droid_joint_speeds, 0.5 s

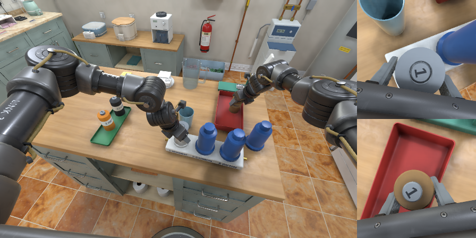R joints 83 17 -103 38 -50 7 93, 774 -255 64, 39 16 -91, 38 -92 0, 55. L joints 91 16 -108 108 -55 -23 132, 516 29 93, 30 -29 -91, -71 -71 0, 74. Torso joints 846. Base. Head 5 49. Camera 128 7 639, 65 6 -75, 9 -100 0

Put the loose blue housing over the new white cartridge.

[0.06, 0.04, 0.03, 0.10, -0.06, -0.04, 0.03, 0.25, 0.07, 0.00, 0.04, 0.05, -0.06, 0.05, 0.07, 0.33, 0.000, 0.000, 0.000, 0.000, 0.00, 0.00]
